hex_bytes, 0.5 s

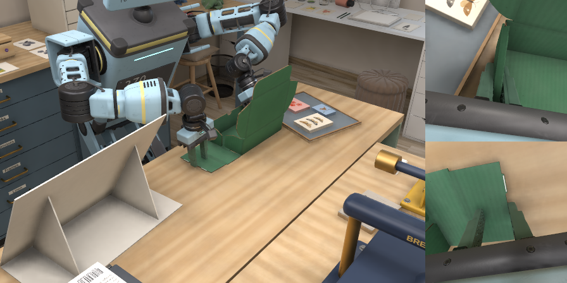R -42 790 1211, 7 99 8, -65 11 -75, 37. L 194 780 1453, 51 75 -43, -68 4 -73, 9. Base. Camera 808, 0 52 86, 100 0 0

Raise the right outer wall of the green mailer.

7FF72E665B30806802AE1800800800800800800EF8800800800
